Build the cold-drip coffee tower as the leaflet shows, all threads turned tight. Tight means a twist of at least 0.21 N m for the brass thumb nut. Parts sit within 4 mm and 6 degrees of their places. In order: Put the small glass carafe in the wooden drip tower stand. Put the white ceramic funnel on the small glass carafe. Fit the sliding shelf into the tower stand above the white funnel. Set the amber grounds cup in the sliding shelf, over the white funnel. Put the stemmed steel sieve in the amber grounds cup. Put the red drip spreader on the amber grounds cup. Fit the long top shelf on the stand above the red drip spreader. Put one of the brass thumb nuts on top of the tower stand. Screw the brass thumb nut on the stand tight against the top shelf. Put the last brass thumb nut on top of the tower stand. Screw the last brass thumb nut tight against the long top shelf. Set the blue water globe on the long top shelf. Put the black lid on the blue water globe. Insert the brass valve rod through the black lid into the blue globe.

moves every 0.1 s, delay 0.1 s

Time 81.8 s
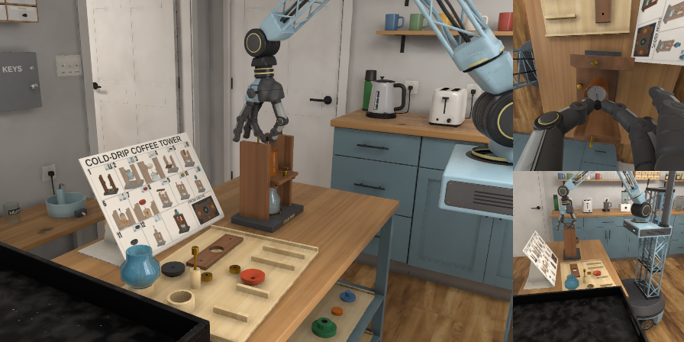C516 R509576598507600497413508549008t500482675i530595677m500513678r470595676e582445542

R503505499502500503500
R502505499502500503500
R502505499502500503500
R502505499501500503500
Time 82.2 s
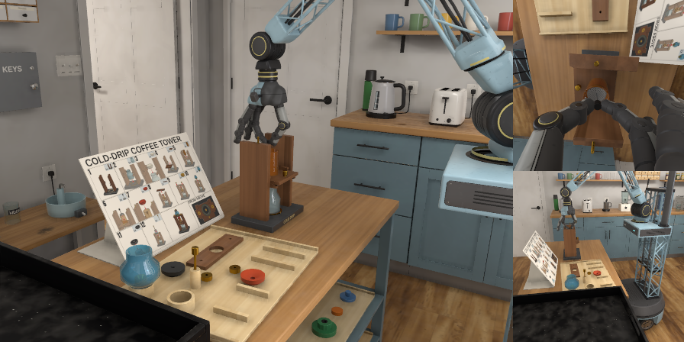C516 R510578598503600499413503549008t500482675i530595677m500513678r470595676e584443541

R501505499
R500506500
R500506500
R501506500
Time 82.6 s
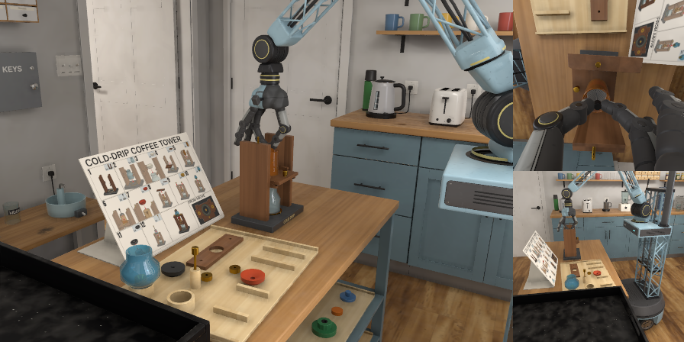C516 R510580598501600500413501549008t500482675i530595677m500513678r470595676e584443541

R501505501
R500505501
R500505500
R500505499
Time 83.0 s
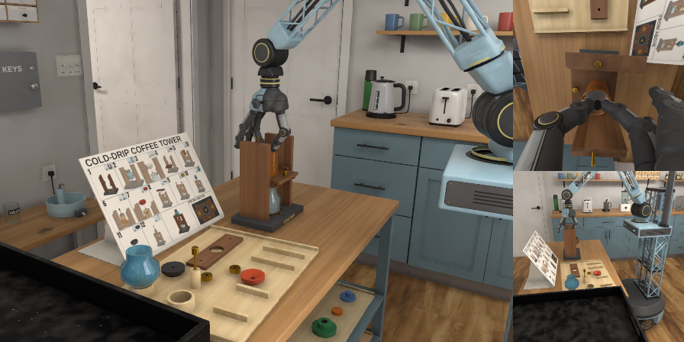C516 R510583598501600500413501549008t500482675i530595677m500513678r470595676e583444542

R500500500
hold
hold
hold
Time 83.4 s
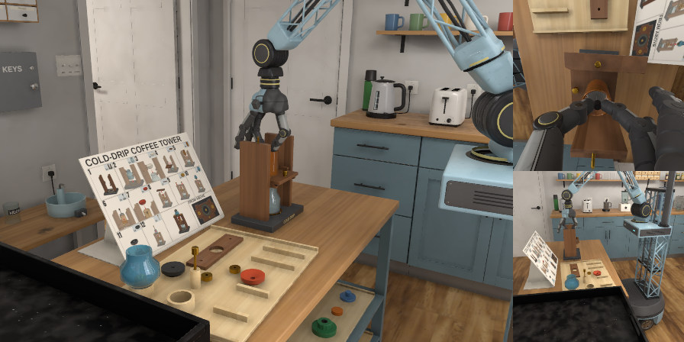C516 R510583598501600500413501549008t500482675i530595677m500513678r470595676e583444542

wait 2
Rt500510496m500484493
R500499500t500505498m500492497
Rt500499500m500499500
R500498500m500501500
R500497500t500499500
R500490500t500499500m500501500
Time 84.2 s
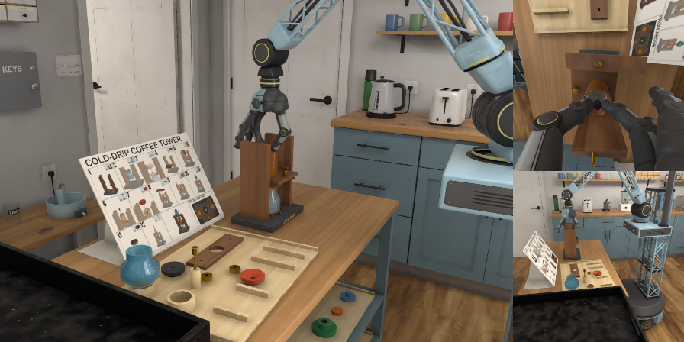C516 R510582598501600500413501549011t500480676i530595677m500514678r470595676e583444542

R501483500t500498500m500501500
R501480500t500496500m500503499
R500483500m500503499
R499490500t500498500i500512493m500505500r500512494
